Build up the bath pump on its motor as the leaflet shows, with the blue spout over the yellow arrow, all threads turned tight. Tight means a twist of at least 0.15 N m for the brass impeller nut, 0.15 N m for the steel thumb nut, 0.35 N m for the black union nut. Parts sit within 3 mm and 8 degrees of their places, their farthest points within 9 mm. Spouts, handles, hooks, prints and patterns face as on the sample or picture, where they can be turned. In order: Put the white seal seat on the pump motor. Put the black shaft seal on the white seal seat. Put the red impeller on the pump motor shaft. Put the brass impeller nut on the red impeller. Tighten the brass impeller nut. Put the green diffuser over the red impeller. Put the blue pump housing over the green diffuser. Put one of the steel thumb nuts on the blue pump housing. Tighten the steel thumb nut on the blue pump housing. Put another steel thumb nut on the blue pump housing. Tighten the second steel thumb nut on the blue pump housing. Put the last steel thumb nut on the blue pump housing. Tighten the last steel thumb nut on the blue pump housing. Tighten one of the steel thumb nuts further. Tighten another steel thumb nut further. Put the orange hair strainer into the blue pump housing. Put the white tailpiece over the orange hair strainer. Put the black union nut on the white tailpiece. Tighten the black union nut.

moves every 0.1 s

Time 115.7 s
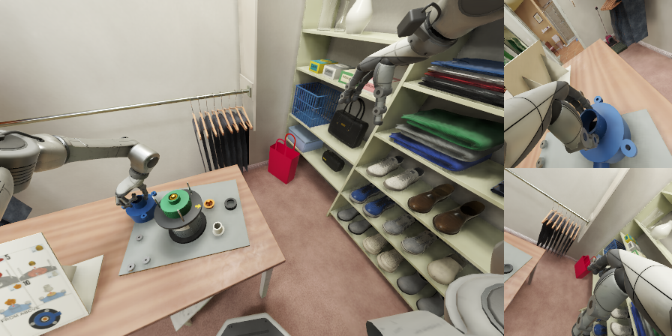C543 R567541350500600500486500599104t509490633i525612635m507613635r489613631e640534296 L378649360500600500584500554043t514479634i526420635m506419635r489457568e384548306

Lt503465490i498519496r500500497
Lt503466490r500500497
Lt503465490r500500497
L500497499t503465489r500499497
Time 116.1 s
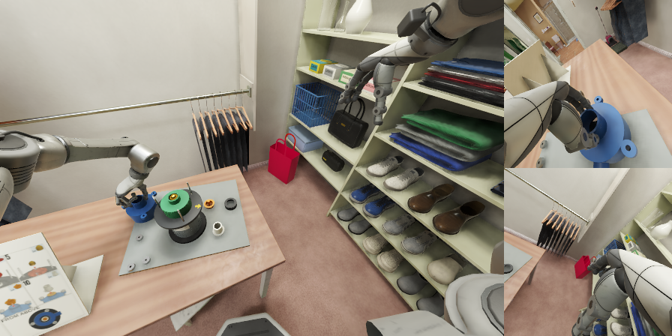C543 R567541350500600500486500599104t509490633i525612635m507613635r489613631e640534296 L378649360500600500584500554043t514479634i527420636m507420635r489457564e384548306

L500487499t503465489r500499497
L500475499t503465489
L500462498t503465489r500499498
L500453498t503465489e496471494
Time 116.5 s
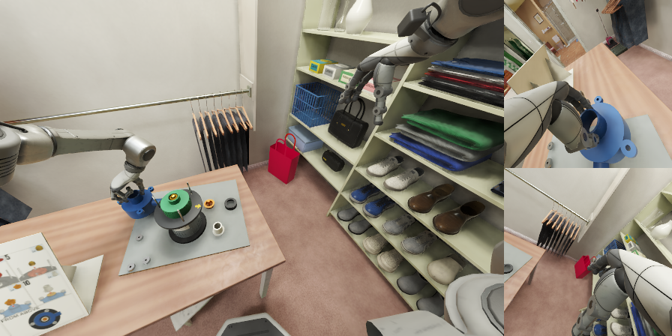C543 R567541350500600500486500599104t509490633i525612635m507613635r489613631e640534296 L378637360500600500584500554043t514479634i527420636m507419635r489455562e383542304

L501447498500501499500t503466489r500499499e497466493
L502446498t503466490r500498499e497469492
L504446497500501500500t503466490e498471492
L506446497500501500500t503466490
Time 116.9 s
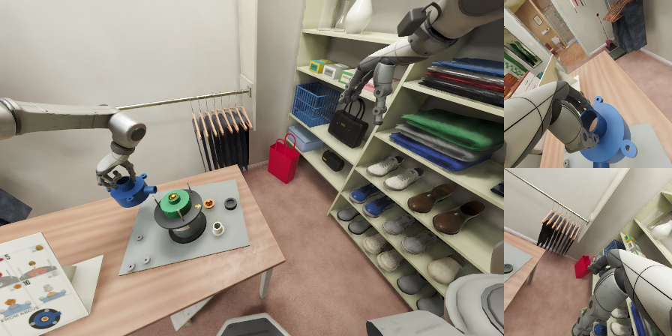C543 R567541350500600500486500599104t509490633i525612635m507613635r489613631e640534296 L379616360500600501585500552043t514479634i527420636m507419635r489453560e380528299

L507447497t503467491i497518496
L509448496499501500500t502468491m500516495
L518453493t502468491i497517496
L528460490500501500500t502468491
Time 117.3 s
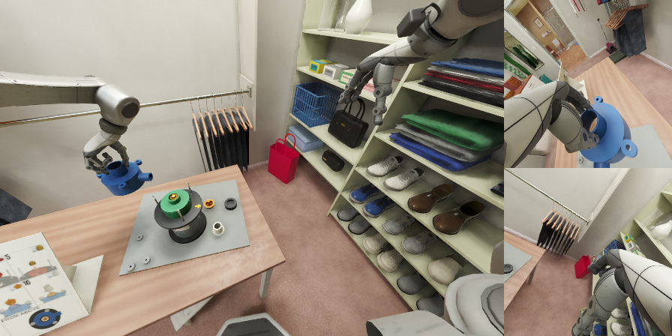C543 R567541350500600500486500599104t509490633i525612635m507613635r489613631e640534296 L385595358500600500586500551043t514479634i526420636m507419635r489453560e380516295

L539474486500501500500t502468491
L546487484499501500500t502467491i498518496
L550496483499501500500t502467491
L551499483t502467490e517495513
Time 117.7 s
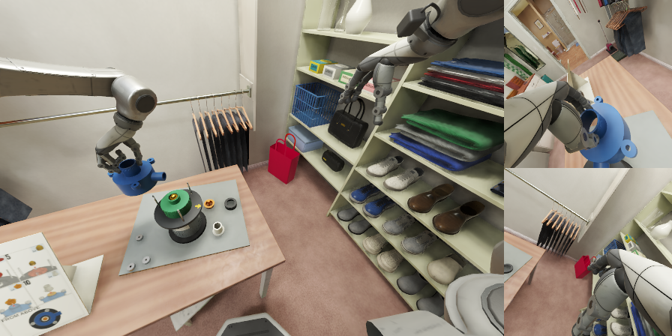C543 R567541350500600500486500599104t509490633i525612635m507613635r489613631e640534296 L403590352499600501587500550043t514479634i526420636m507419635r489453560e383511296

L551500483500501499500t502467490e520494514
L551500483500502499500t502467491e526488514
L550500482t502466490m499517495e528489515
L546500483t502465489i498519495e526494515
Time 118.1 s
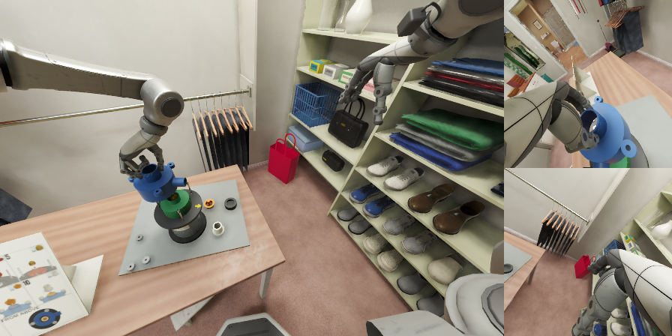C543 R567541350500600500486500599104t509490633i525612635m507613635r489613631e640534296 L424590345499600501588500548043t514479634i526420636m507419635r489453560e392506300

L535504487499500499500t502466490e519501514
L523507492t502466490
L511506496t502466490i497518496
L503503497t502466490
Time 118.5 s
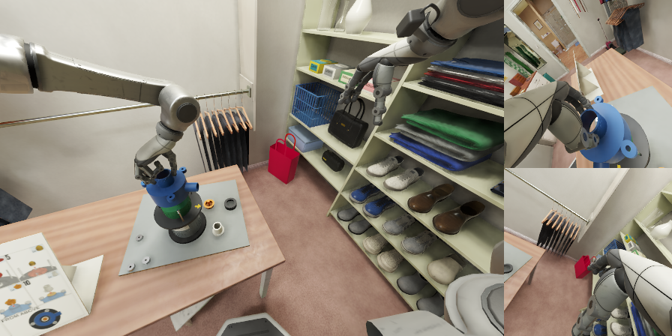C543 R567542350500600500486500599104t509490633i525612635m507613635r489613631e640534296 L432592343500600500588500548043t514479634i527421636m506420635r489453560e398507304

Lt502466490m500516495
Lt502467491
Lt502467491
Lt502467491
Lt502467491i497517496
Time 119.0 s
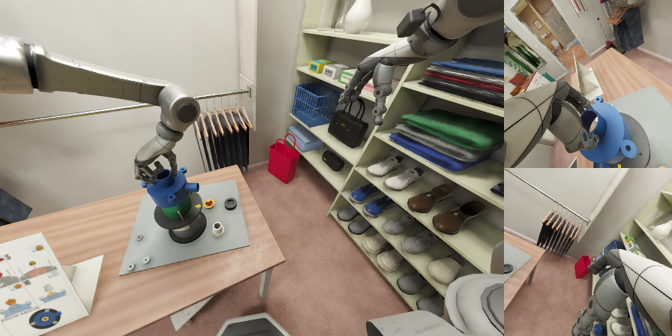C543 R567542350500600500486500599104t509490633i525612635m507613635r489613631e640534296 L433592342500600500588500548043t514479634i526420636m507420635r489453560e398507305

L498500499t502467491m500515495
Lt502467491
Lt502467490m500516495
Lt502466490i498518496
Lt502465490
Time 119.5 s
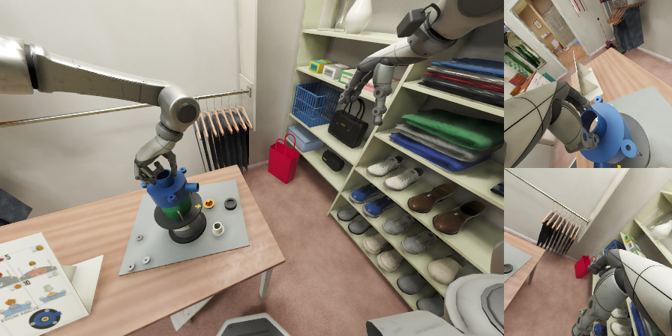C543 R567542350500600500486500599104t509490633i525612635m507613635r489613631e640534296 L432593343500600500588500548043t514479634i526420636m507420635r489453560e398507305

L499504498t502465489
L498513498t502465489
L497521498500501500500t502466490
L498524498t502466490
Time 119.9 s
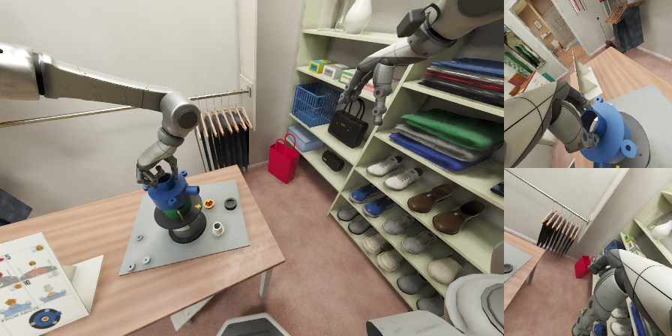C543 R567542350500600500486500599104t509490633i525612635m507613635r489613631e640534296 L432598342500600500588500548043t514479634i526420636m507420635r489453560e398510306

L499525498t502466490
L499523499t502466490
L499517499t502467491
L499507498t502467491
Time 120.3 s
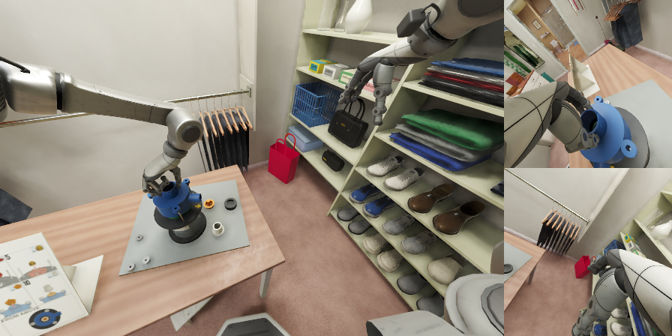C543 R567542350500600500486500599104t509490633i525612635m507613635r489613631e640534296 L432607342500600500588500548043t514479634i526420636m507420635r489453560e398515308

L499502498t502467491
Lt502467491m499515495
Lt502468491i497517496
L499502498t504457485i497522494m499520493
